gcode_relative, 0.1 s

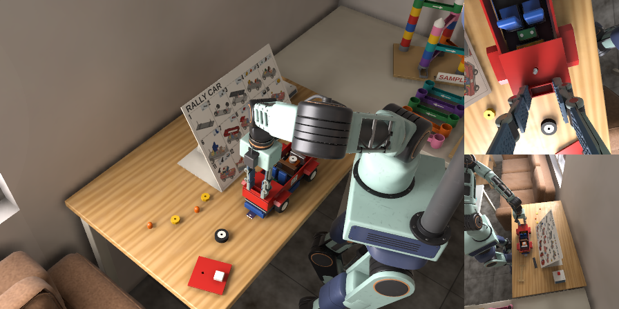R 344 9 111, 0 0 -100, -92 40 0, 36. Base. Camera 192 845 1138, 18 -66 -73, -96 -28 1

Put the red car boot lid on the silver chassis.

G91 G1 X0.1 Y0.0 Z-1.3 A0.0 B0.0 C0.0 S28.6
